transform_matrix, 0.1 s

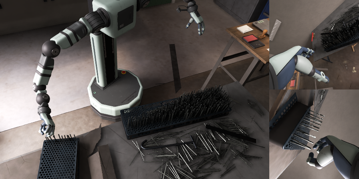R 309 -789 141, 31 -82 -48, 95 28 12, 8, tips 15 25 90, 15 54 92, 5 36 62, -8 34 55. L 504 220 409, 0 0 -100, -100 0 0, 81, tips 13 10 103, 18 -89 104, 3 -89 105, -11 -90 102. Base. Camera 987 -880 1161, -42 49 -76, 73 68 4
right matrix: -0.036 0.952 0.305 0.309 0.492 0.283 -0.823 -0.789 -0.870 0.120 -0.478 0.141; gripper: 0.008; thumb: 0.015 0.025 0.090; index: 0.015 0.054 0.092; middle: 0.005 0.036 0.062; ring: -0.008 0.034 0.055
left matrix: 0.000 -1.000 -0.002 0.504 -1.000 0.000 0.001 0.220 -0.001 0.002 -1.000 0.409; gripper: 0.081; thumb: 0.013 0.010 0.103; index: 0.018 -0.089 0.104; middle: 0.003 -0.089 0.105; ring: -0.011 -0.090 0.102
base: 0.000 0.000 0.000

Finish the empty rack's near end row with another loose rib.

right matrix: -0.038 0.952 0.305 0.308 0.495 0.283 -0.822 -0.789 -0.868 0.120 -0.482 0.149
left matrix: 0.000 -1.000 -0.001 0.504 -1.000 0.000 0.000 0.220 0.000 0.001 -1.000 0.409
